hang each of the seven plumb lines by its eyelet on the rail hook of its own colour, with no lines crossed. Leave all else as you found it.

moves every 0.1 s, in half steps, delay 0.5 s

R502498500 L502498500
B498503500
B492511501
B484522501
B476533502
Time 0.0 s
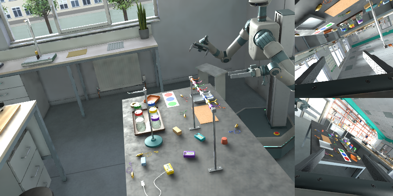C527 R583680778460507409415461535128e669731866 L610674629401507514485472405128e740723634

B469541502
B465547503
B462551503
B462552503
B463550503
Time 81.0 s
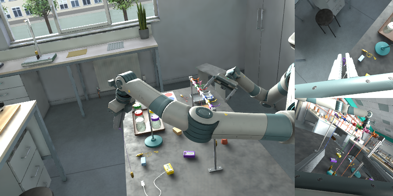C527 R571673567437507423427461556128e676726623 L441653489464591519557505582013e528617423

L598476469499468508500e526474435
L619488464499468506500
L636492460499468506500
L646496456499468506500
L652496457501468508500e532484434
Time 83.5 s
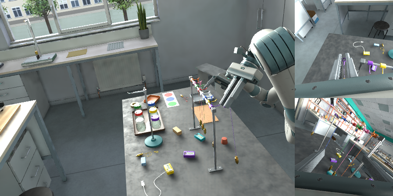C527 R572673567437507423427461556128e675726623 L559630465437569464451501587013e580557412

L476528553
L477526541501496504500
L484520526
L492512513
L497506504
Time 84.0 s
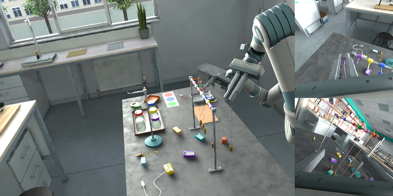C527 R572673567437507423427461556128e675726623 L564631479436562454436491577013e589549438

hold
hold
hold
hold
hold
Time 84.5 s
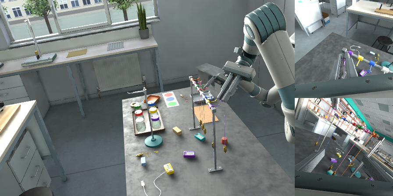C527 R572673567437507423427461556128e675726623 L560636487436559451433488574013e587550451

L501500494
hold
hold
hold
hold
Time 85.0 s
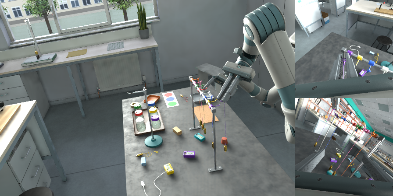C527 R572673567437507423427461556128e676726623 L560637488436559452434488574013e586550451

hold
hold
hold
hold
L499504496
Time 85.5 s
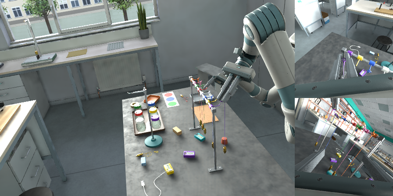C527 R572673567437507423427461556128e676726623 L560637487436559452434488574013e586550451

L495510495
L493514495
L490516497
L488516496
L489516494
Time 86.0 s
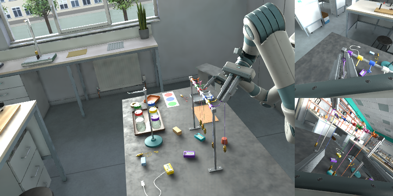C527 R572673567437507423427461556128e675726623 L560637487436559452434488574013e586550451

hold
hold
L498500498
L500500498
hold
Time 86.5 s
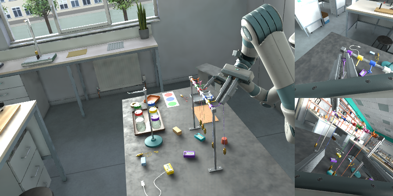C527 R572673567437507423427461556128e675726623 L558640487436559452434488574013e585551452

hold
hold
L503498496500500500511
hold
hold
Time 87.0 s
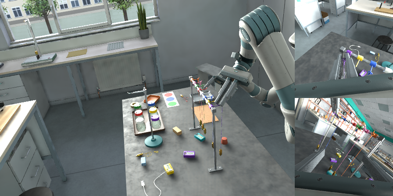C527 R572673567437507423427461556128e676726623 L557641487436559452434488574013e583552452

hold
hold
L502496498
L504492499
L514488498
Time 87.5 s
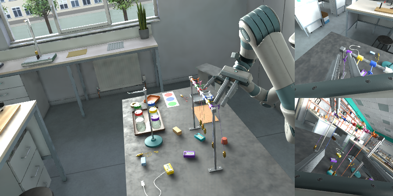C527 R572673567437507423427461556128e676726623 L557641487436559452434488574024e583552452

L528482500
L537472508500504498500
L539460520501506494500
L523448532500512490500
L498442538498518486500
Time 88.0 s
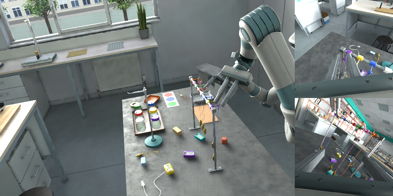C527 R572673567437507423427461556128e676726623 L557641487436559452434488574024e584552452

L458446538499522482500
L418452530499524480500
L382466516499526480500
L359478498499528482500
L344490486498528484500
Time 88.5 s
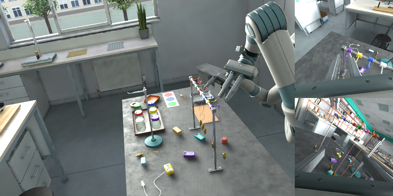C527 R572673567437507423427461556128e676726623 L563635490436561454436490576024e588550451

L337494479498528484500
L336498477498528486500e419568425
L334500476498530486500e428566430
L339506479500530488500e436566440
L349516485500530488500e439566452
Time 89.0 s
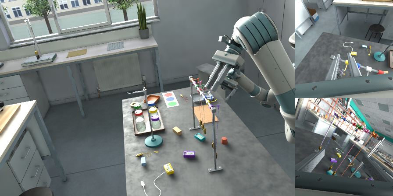C527 R572673567437507423427461556128e675726623 L547626496438570464449499586024e575556440

L369538496500530488500e440566469
L389562509500530488500e442566481
L415592523500532488500e442566493
L438616537502532490500e443568503
L456634548502532490500e442572511
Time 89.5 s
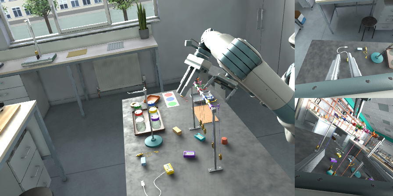C527 R572673567437507423427461556128e676726623 L514626493442577475467505594024e558569425

L469646556502532490500e442574519
L475650559502532490500e444578524
L477654559503532490500e446582524
L477654559503532490500e447586526
L477654557503532490500e449588527
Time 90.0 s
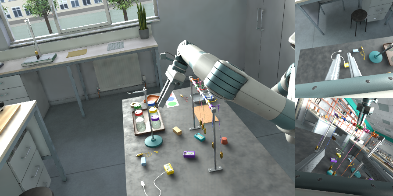C527 R572673567437507423427461556128e676726623 L492639495445583486487508599024e547582421

L475654557503532490500e453590531
L475654559505532493500e455594531
L475654559505534493500e458598534
L477654559505534495500e462600537
L478644553505534495500e469596534
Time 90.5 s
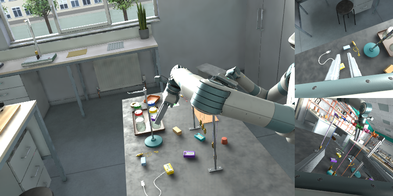C527 R572673567437507423427461556128e676726623 L486666506449586497507508599024e536597425

L480630550507532495500e475588529
L484602538507530497500e481576519
L490574529505524497500
L493544517504516499500
hold
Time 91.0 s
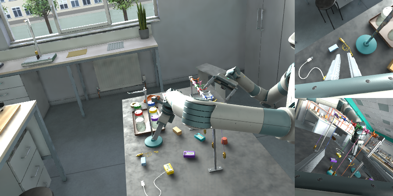C527 R572673567437507423427461556128e676726623 L480701519456589511532504595024e527615432

hold
L502500500
hold
hold
hold
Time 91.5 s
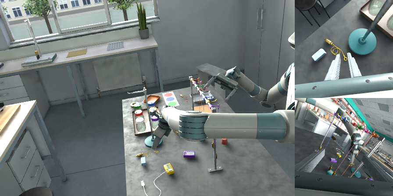C527 R572673567437507423427461556128e676726623 L477721526462590521549501587024e523629436

hold
L502498500
hold
hold
hold
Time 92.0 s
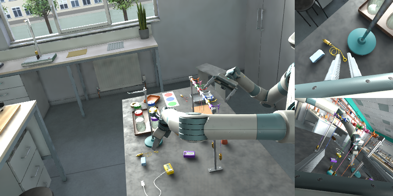C527 R572673567437507423427461556128e676726623 L477722527462590522550500586024e523630436

hold
hold
hold
hold
L502512498
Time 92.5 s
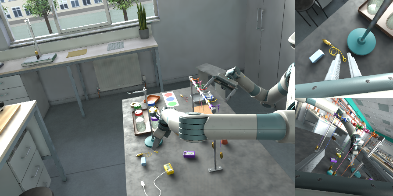C527 R572673567437507423427461556128e676726623 L477722527463590522550500586024e523630436

L502528498
L502536498
L500532498
L500520498
L500512498
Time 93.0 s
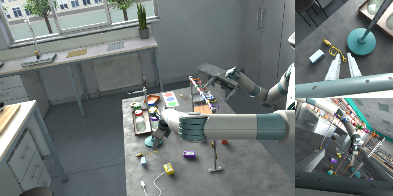C527 R572673567437507423427461556128e676726623 L477722527463590522550500586024e523630436

hold
hold
hold
hold
L502498500500500500494
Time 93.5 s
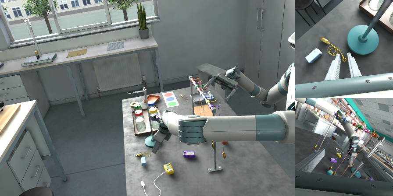C527 R571673567437507423427461556128e676726623 L477728527463590522550500586024e522634437

hold
hold
L502498498500500500494
hold
L500498498500500500495
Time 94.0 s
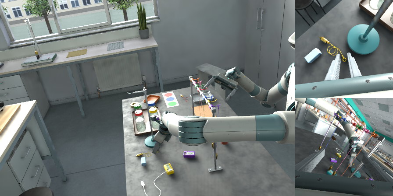C527 R572673567437507423427461556128e676726623 L477729527463590522550500586024e522635437

hold
hold
L502498498
hold
hold
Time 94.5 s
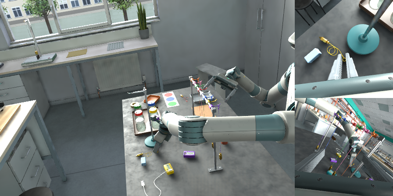C527 R572673567437507423427461556128e676726623 L477729527463590522550500586013e522634437

hold
L502484498
L498464498e504478501
L486430496e507460495
L471400491500502500500
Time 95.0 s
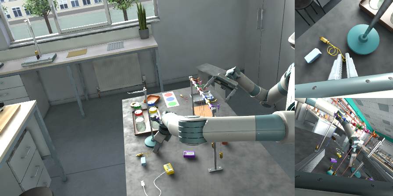C527 R572673567437507423427461556128e676726623 L477729527463590522550500586013e522635437

L447368488498506502500
L430350483494512501500
L418340479489520504500e513442508
L416334479485526504500
L426332482483532505500
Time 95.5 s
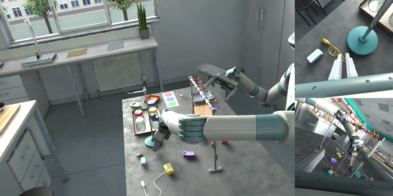C527 R572673567437507423427461556128e676726623 L476725527463590522550500586013e523632436

L442334485483534505500
L465338489483534507500e517444537
L485344492483534507500e521440538
L497348495481534507500e526440542
L503354496481536505500e525446548
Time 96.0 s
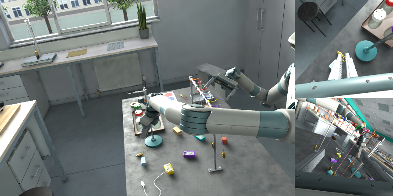C527 R571673567437507423427461556128e676726623 L463696524463591521558505581013e525620435

L503368496481536505500e524452552
L505384493483534505500
L514398486483534505500
L526410476483534505500
L540428462483534503500
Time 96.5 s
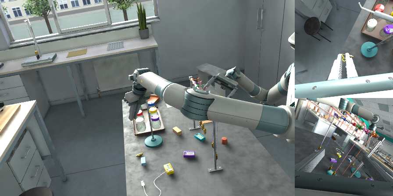C527 R572673567437507423427461556128e676726623 L455664522465592519575516564013e529609441

L554446450483534503500
L571466436484536502500e516472424
L584480426484536502500e517474401
L601490412484536502500e522480382
L616496403484536502500e526488370
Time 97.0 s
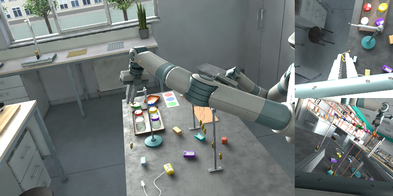C527 R572673567437507423427461556128e676726623 L456641521466593516588526541013e534599447

L626498394484536500500e531494367
L630498391482536499500e536500372
L630498391482534499500e539504377
L632500391482536499500e540510383
L632500391484536498500e544516387
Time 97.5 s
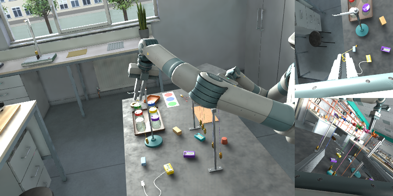C527 R572673567437507423427461556128e676726623 L470633509466593513594532515013e537593430

L632500391482536497500e545520392
L632498391482536497500e548524398
L632498395482534497500e549524406
L636498404484536498500e548524414
L638498416484536498500e546520426
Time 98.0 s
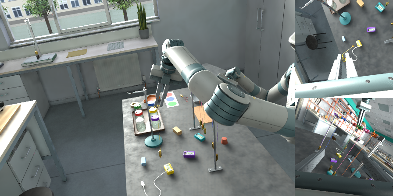C527 R572673567437507423427461556128e676726623 L495633487467594511593534487013e545592403

L642498431484536498500e543512442
L646498444482536497500e539502457
L652498461482536497500e535490473
L654498475482536497500e532474489
L655498494484536498500e530458505
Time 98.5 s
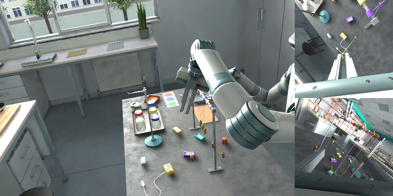C527 R572673567437507423427461556128e675726623 L521633466469595508586532461013e555597381

L652498511484536496500e527440524
L639498532484536496500
L622498549484536496500
L595498567485536494500
L570498584487536494500e493422600
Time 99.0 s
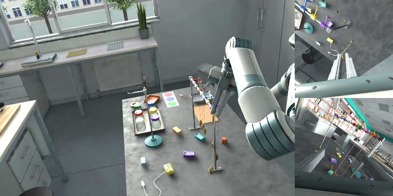C527 R571673567437507423427461556128e675726623 L550633455470595505573526437013e563597372

L541498601487536494500e482430615
L515498614486536496500
L483500621488538496500
L457504621488538498500
L442512611488538498500e442502613
